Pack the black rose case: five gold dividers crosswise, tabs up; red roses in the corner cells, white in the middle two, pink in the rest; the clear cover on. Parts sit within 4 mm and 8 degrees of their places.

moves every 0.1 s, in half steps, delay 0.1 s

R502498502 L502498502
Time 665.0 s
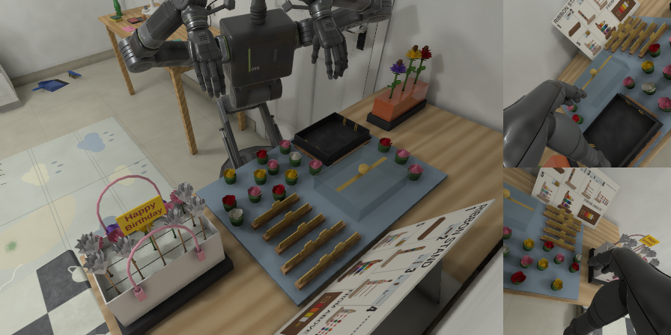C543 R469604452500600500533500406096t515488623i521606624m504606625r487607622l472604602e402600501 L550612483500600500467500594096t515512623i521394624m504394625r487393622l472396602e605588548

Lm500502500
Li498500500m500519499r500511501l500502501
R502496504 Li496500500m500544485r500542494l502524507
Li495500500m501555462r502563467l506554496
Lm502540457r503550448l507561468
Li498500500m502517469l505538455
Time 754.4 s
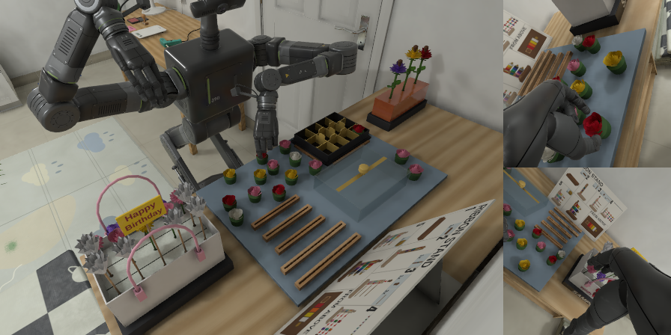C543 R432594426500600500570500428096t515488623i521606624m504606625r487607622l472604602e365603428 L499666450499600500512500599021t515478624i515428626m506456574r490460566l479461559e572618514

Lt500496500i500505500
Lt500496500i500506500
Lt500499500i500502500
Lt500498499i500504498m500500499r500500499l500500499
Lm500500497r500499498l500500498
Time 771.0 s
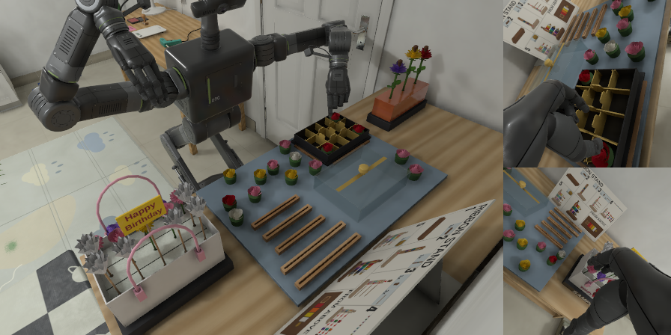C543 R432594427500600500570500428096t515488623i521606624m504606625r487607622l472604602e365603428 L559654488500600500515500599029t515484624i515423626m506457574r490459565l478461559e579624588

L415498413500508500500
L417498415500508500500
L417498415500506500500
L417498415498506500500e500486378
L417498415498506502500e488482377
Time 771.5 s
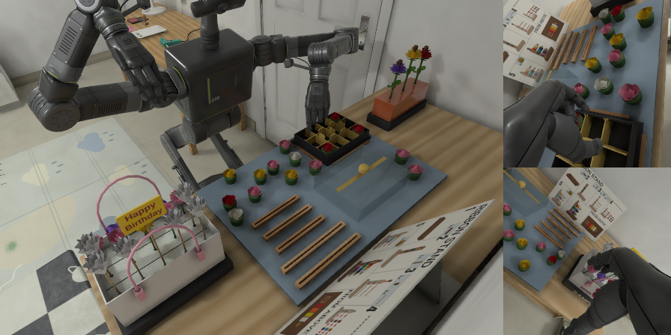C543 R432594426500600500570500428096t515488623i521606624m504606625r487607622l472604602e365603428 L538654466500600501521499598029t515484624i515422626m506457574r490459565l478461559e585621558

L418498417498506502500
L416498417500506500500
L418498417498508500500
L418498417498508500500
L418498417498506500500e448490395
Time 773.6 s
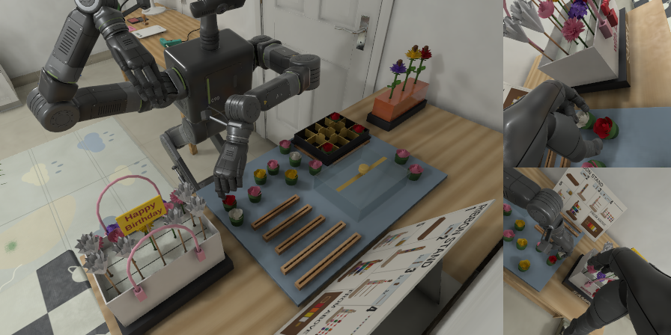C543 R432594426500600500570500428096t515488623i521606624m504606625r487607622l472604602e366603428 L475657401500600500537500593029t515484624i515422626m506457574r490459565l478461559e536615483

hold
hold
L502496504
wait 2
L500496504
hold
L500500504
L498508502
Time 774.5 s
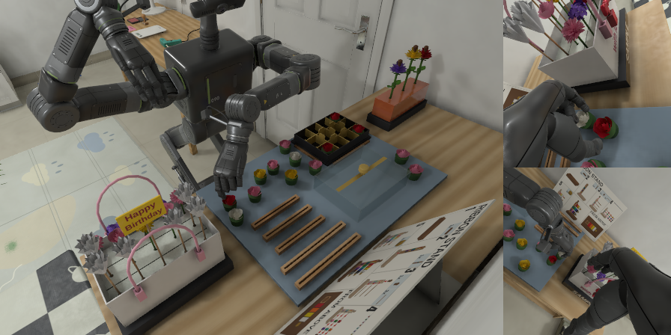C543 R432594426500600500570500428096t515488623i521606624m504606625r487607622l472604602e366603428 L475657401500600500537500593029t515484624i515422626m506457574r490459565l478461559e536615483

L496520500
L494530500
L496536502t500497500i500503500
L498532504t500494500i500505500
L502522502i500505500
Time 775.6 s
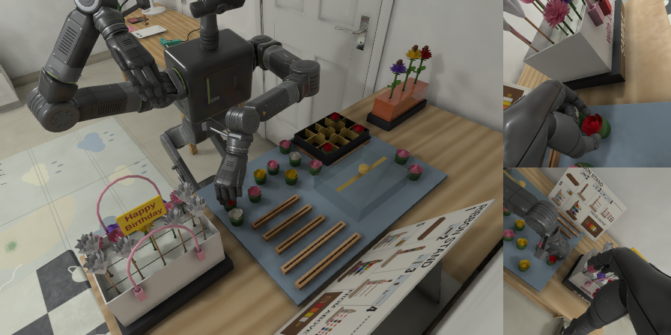C543 R432594426500600500570500428096t515488623i521606624m504606625r487607622l472604602e366603428 L474666401500600500537500593018t515477625i515431626m506457574r490459565l478461559e536620483

Lt500495499i500506499m500500497r500500497l501500498
Lm500500497
Lm500500497l500500498
L500490504
L500476502
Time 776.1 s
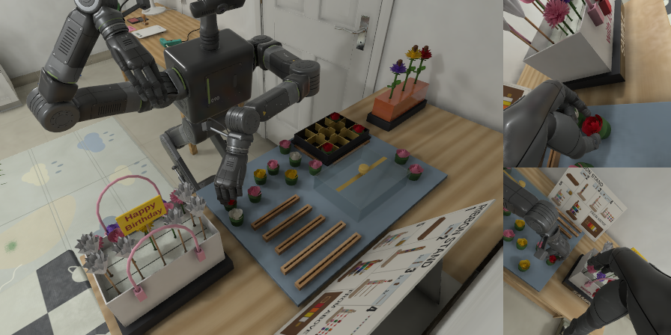C543 R432594426500600500570500428096t515488623i521606624m504606625r487607622l472604602e366603428 L474666401500600500537500593017t515477624i515432626m506456570r490459563l479461557e536620483

L502452504
L504430506
L516422519e511454511
L531430539500496500500e534452525
L551450560500494500500e561452543
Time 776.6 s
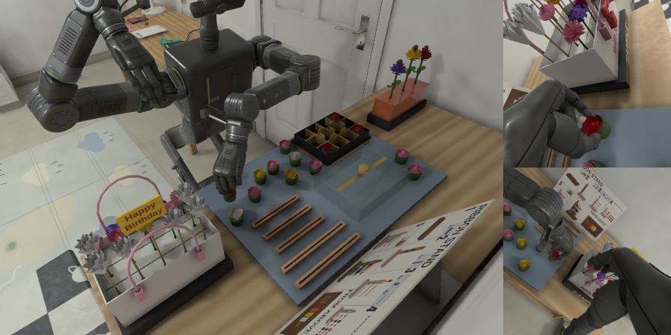C543 R432594426500600500570500428096t515488623i521606624m504606625r487607622l472604602e366603428 L475655402500600500537500593016t515476624i515433626m506456570r490459563l479461556e537614484

L566472578500492500500
L573488588500492500500
L575498590500492500500
L577498591502492500500e580496575
L575498590502490500500e572494578
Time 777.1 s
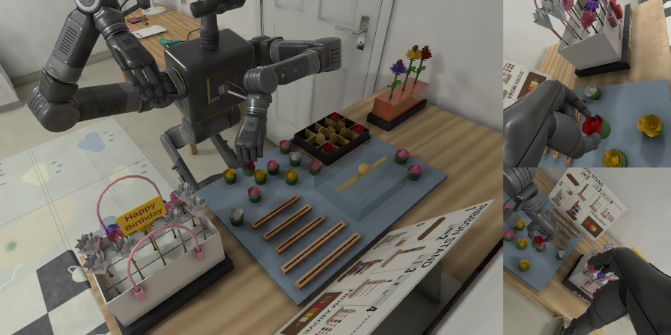C543 R432594426500600500570500428096t515488623i521606624m504606625r487607622l472604602e366603428 L491648419500600499531501595016t515476624i515433626m506456570r490459563l479461556e556607498

L575498590502490500500e567496584
L575500590502492500500e563504587
L577500591502492500500e558502595
L577498591500492500500e550504598
L577498591500490498500
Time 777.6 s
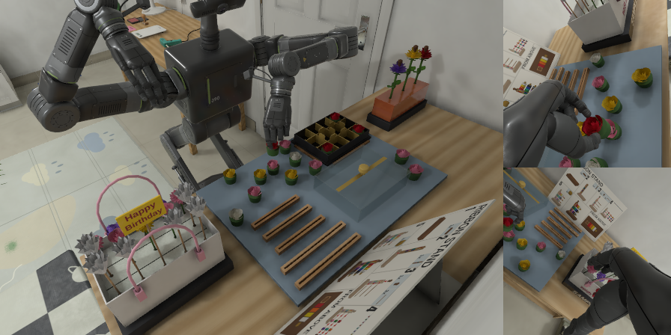C543 R432594426500600500570500428096t515488623i521606624m504606625r487607622l472604602e366603428 L511648443499600500523501597016t515476624i515433626m506456570r490459563l479461556e576607525

L575498590502490498500
L573500590502492500500
L571498586502492500500
L566500578500492500500
L557500567500494500500
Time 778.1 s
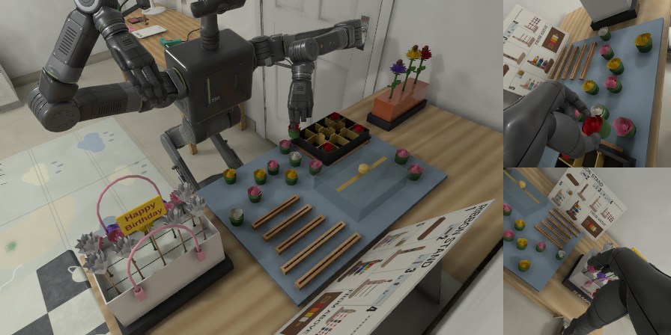C543 R432594426500600500570500428096t515488623i521606624m504606625r487607622l472604602e365603428 L530648465500600500516500599016t515476624i515433626m506456570r490459563l479461556e584612552

L542504550500496500500
L527506532e500506548
L515506517502498500500
hold
hold
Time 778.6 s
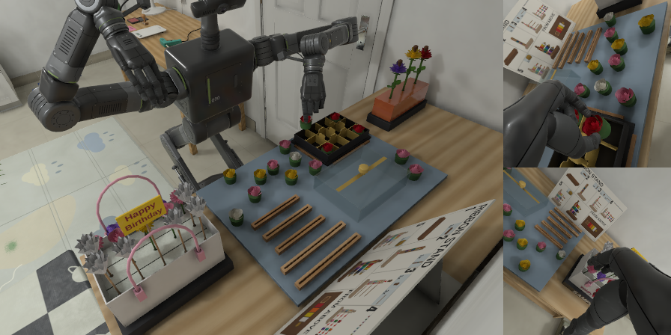C543 R432594427500600500570500428096t515488623i521606624m504606625r487607622l472604602e365603428 L538649474500600499513501599016t515476624i515433626m506456570r490459563l479461556e584614563

hold
L500498502
L500500502
L500510500
L498522500
L498538500
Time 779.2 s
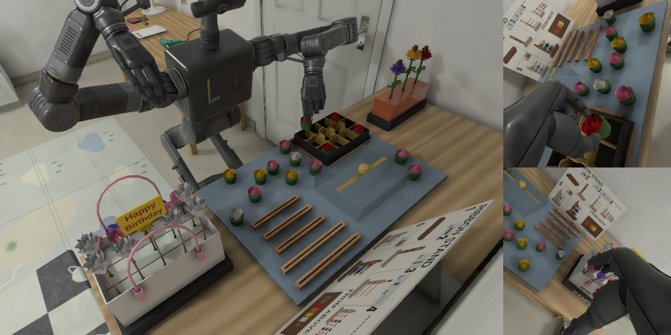C543 R432594426500600500570500428096t515488623i521606624m504606625r487607622l472604602e365603428 L538651474500600500512500599016t515476624i515433626m506456570r490459563l479461556e584615563

L498550500
L500550500
L500542502
L500530502
L500520502t499497499i501503499r500500499
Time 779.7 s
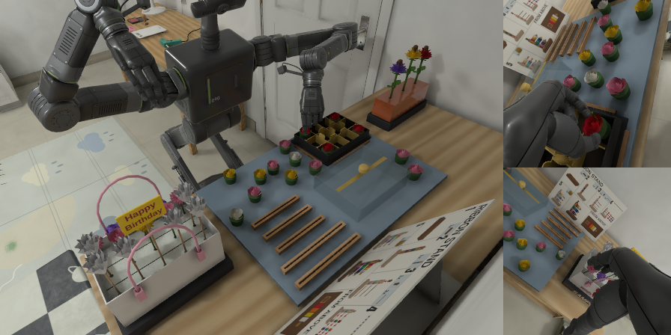C543 R432594426500600500570500428096t515488623i521606624m504606625r487607622l472604602e365603428 L537662473500600500512500599016t515476624i515433626m506456570r490459563l479461556e585619563

L502510502t500499500i500501500
Lt500501500i500499500r500500501
Li500499500r500500501
Lt501502500i500498500
Lt501503500i500497500
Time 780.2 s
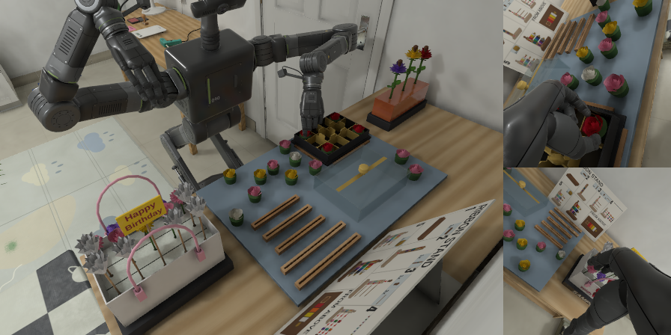C543 R432594426500600500570500428096t515488623i521606624m504606625r487607622l472604602e365603428 L538664474500600500512500599018t515478624i515431626m506456570r490459563l479461556e585620563

L500498500t500506500i500493500m500500501l500500501
Lt500504500m500500502r500500502l500500502
Lt500502500
Lm500500503r500500502l500500502
Lm500500503
Lr500500501
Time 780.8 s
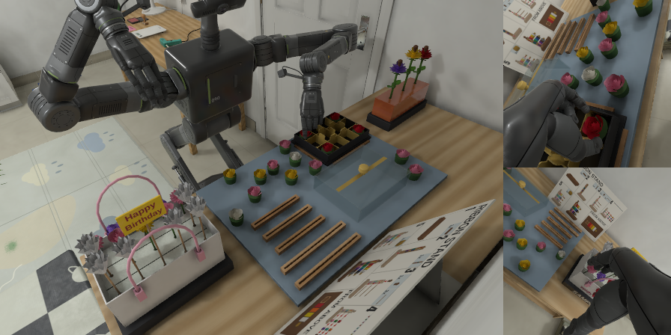C543 R432594426500600500570500428096t515488623i521606624m504606625r487607622l472604602e365603428 L538664473500600500512500599026t515482624i515424626m506457572r490459565l478461558e585620563

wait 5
L498500500
hold
hold
hold
L500482502
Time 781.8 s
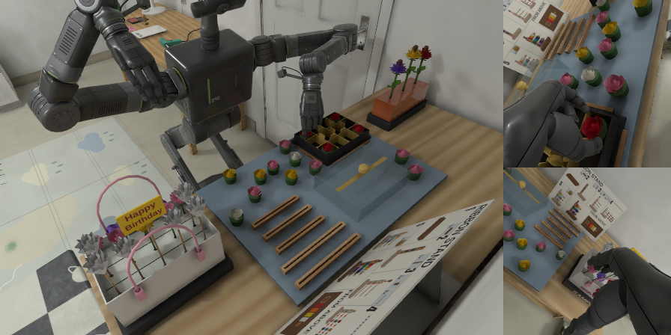C543 R432594426500600500570500428096t515488623i521606624m504606625r487607622l472604602e365603428 L537664473500600500512500599027t515482624i515424626m506457574r490459566l478461559e585620563

L500466502
L500456500
L497458492e497474486
L488466469
L479476442t500502500i500498499
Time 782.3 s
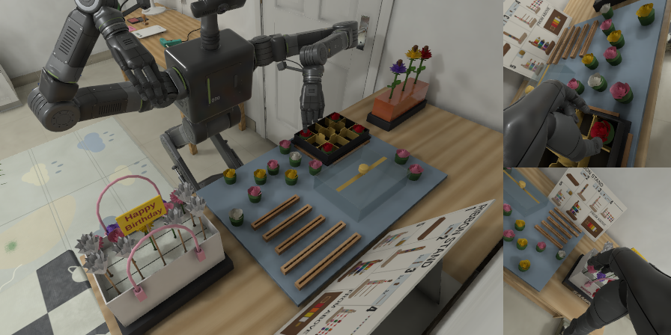C543 R432593427500600500570500428096t515488623i521606624m504606625r487607622l472604602e365603428 L537656472500600500512500599027t515482624i515424626m506457574r490459566l478461559e585617562

L469488417
L464494403
L465502409i500499500
L472508425e480492420
L484512455
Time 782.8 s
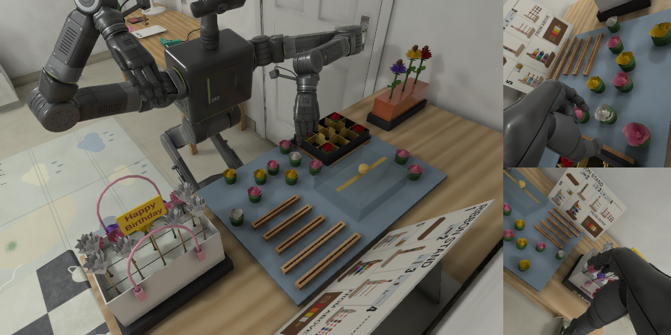C543 R432594426500600500570500428096t515488623i521606624m504606625r487607622l472604602e365603428 L529655451500600501513499599029t515484624i515422625m506456574r490459566l478461559e582614539

L490514475
L497510492
hold
hold
hold
L496508502
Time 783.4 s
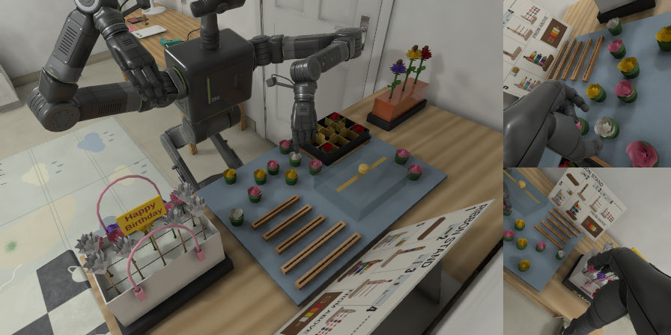C543 R432594426500600500570500428096t515488623i521606624m504606625r487607622l472604602e365603428 L527657446500600500512500599029t515484624i515422625m506456574r490459566l478461559e580614532

L494518502
L494532502
L496536502t500497500i500503500
L498534502t500495500i500505500
L500522502t500495500
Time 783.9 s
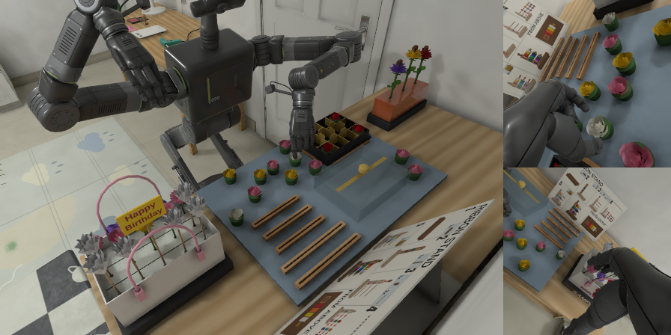C543 R432594426500600500570500428096t515488623i521606624m504606625r487607622l472604602e365603428 L526665446500600500512500599026t515482624i515424625m506456574r490459566l478461559e580618531

L500510502t500496500i500504500
Lt500496500i500504500
Lt500496500i500504500
Lt500496500i500504500
Lt500496500i500504500
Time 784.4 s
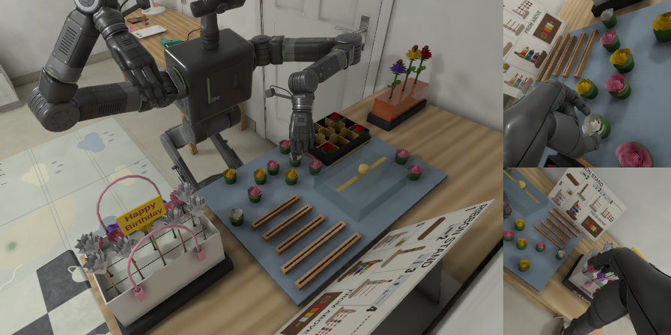C543 R432594426500600500570500428096t515488623i521606624m504606625r487607622l472604602e365603428 L526666446500600500512500599017t515476625i515430625m506457574r490459566l478461559e580619531

Lt500499500i500501500
Lt500497499i500503499m500500498r500500499l501500499
Lt500495499i500504499m500500497r500500497l501500498
Lm500500497
L502490502m500500497l500500498
L502476504r499500498
L502452504
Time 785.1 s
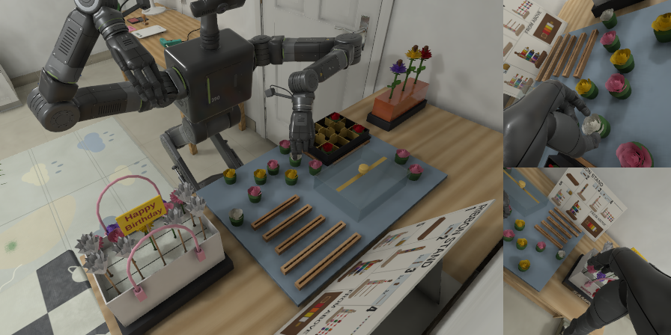C543 R432594426500600500570500428096t515488623i521606624m504606625r487607622l472604602e365603428 L526664445500600500512500599016t515475624i515430625m507456570r490460562l479461556e580618531

L504430506
L519420518e502460524
L539430535e510466551
L562452555
L579474571
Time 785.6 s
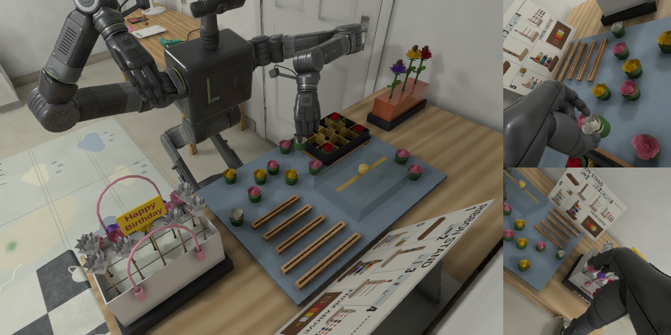C543 R432594426500600500570500428096t515488623i521606624m504606625r487607622l472604602e365603428 L531650450500600500512500599016t515475624i515431625m507456569r490460562l479461556e581611535

L586490577500500500500
L590498580
L588500577
L586498575e496516600
L577500568
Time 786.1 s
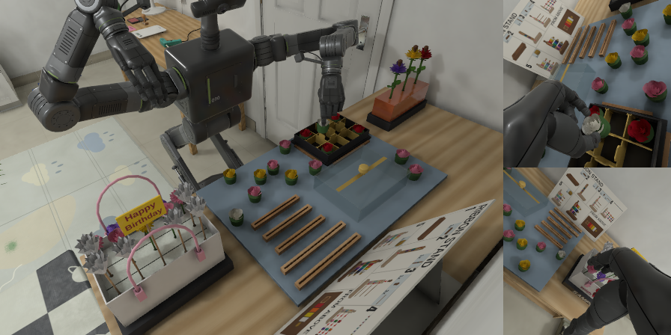C543 R432594426500600500570500428096t515488623i521606624m504606625r487607622l472604602e365603428 L552648468500600500512500599016t515475624i515431625m507456569r490460562l479461556e584616561

L568500558
L551504544
L534506529
L517506515
hold
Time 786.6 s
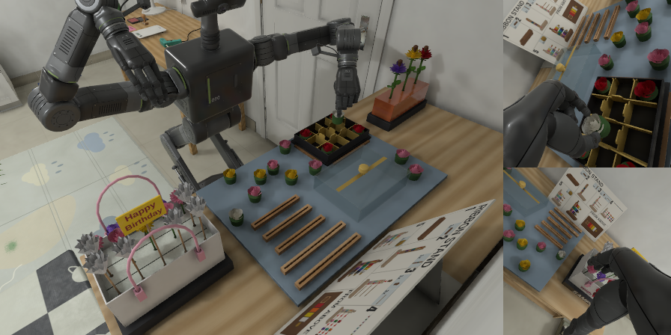C543 R432594427500600500570500428096t515488623i521606624m504606625r487607622l472604602e365603428 L566649479500600500512500599016t515474624i515431625m507456569r490460562l479461556e582619578

hold
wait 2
L500510500
L500522500
L500540500
L500548502
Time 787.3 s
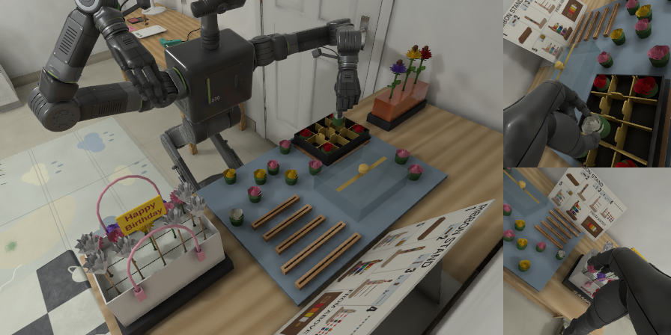C543 R432594426500600500570500428096t515488623i521606624m504606625r487607622l472604602e365603428 L566652479500600500512500599015t515474624i515431625m507456569r490460562l479461556e582620578

L500548502
L500540502
L500530500
L498522500t499498500
Lt500499500i500501500
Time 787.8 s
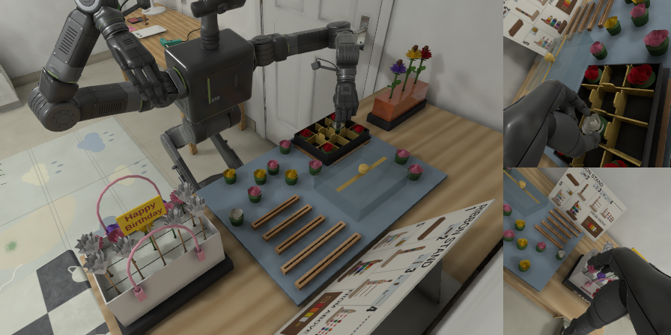C543 R432593427500600500570500428096t515488623i521606624m504606625r487607622l472604602e365603428 L566663479500600500512500599015t515474624i515431625m507456569r490460562l479461556e582624580

Lt500501500i500499500
L500500502i500498500
Lt500502500i500498500
Lt500503500i500497500
Lt500506500i500496500m500500501r500500501l500500501
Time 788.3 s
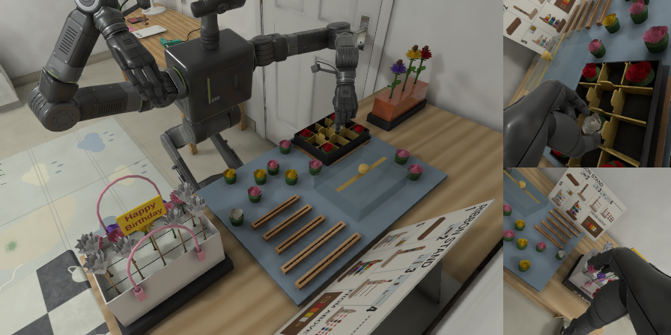C543 R432593427500600500570500428096t515488623i521606624m504606625r487607622l472604602e365603428 L566664479500600500512500599018t515476624i515429625m506456569r490460562l479461556e582624580

Lm500500503r500500502l500500502
Lm500500504
Lr500500502l500500502
Lm500500502r500500502
Lr500500502l501500501
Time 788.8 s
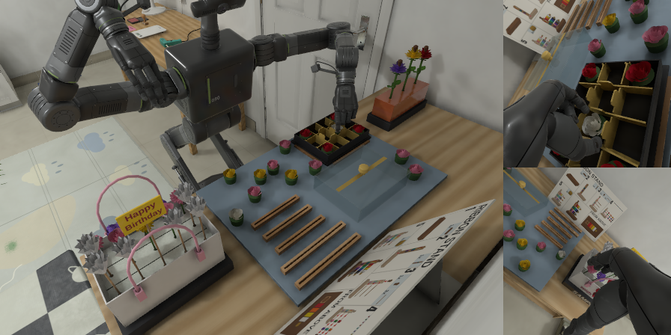C543 R432594427500600500570500428096t515488623i521606624m504606625r487607622l472604602e365603428 L566664479500600500512500599025t515481624i515425625m506457573r490460564l478461558e582624580

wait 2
L500482500
L498466500
L496454498
L493456493e503482490
L476466476e507478466
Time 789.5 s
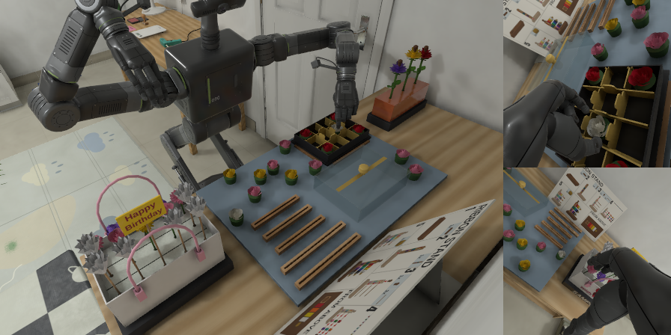C543 R432593427500600500570500428096t515488623i521606624m504606625r487607622l472604602e365603428 L566658479500600500512500599025t515482624i515425625m506457574r490460566l479461559e582622578

L456478454t500503500i500497500
L435488431
L424492418
L417496413
L417498413e495476385
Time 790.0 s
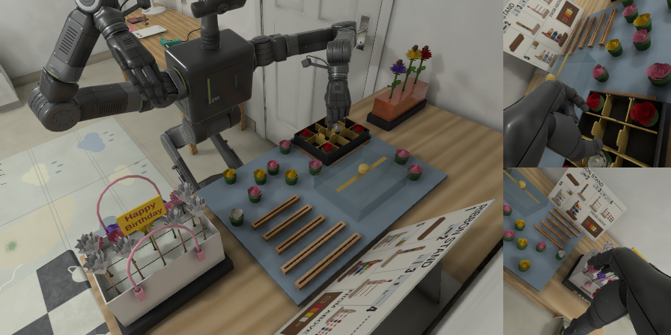C543 R432594426500600500570500428096t515488623i521606624m504606625r487607622l472604602e366603428 L552654464500600500512500599029t515484624i515422625m506457574r490460566l479461559e585618557

L415498413
L417498413
L415500413
L417498413
L417498415e455484392
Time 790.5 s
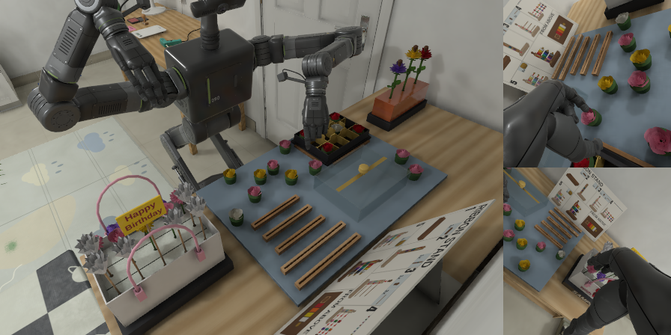C543 R432594426500600500570500428096t515488623i521606624m504606625r487607622l472604602e365603428 L532654442500600501512499599030t515484624i515422625m506457574r490460566l479461559e579613528

L419498415e446486395
L419498415e440488401
L419496415e432490404
L417496415
L419496415
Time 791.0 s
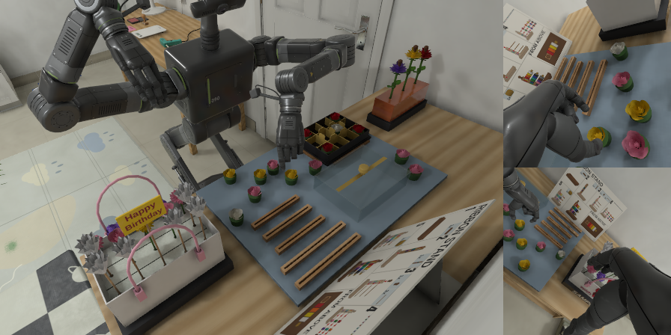C543 R432594426500600500570500428096t515488623i521606624m504606625r487607622l472604602e365603428 L513654423500600501512499599030t515484624i515422625m506457574r490460566l479461559e567611508

L419498415
L419498415
L420498417e397502429
L422498419e393502439
L433502430
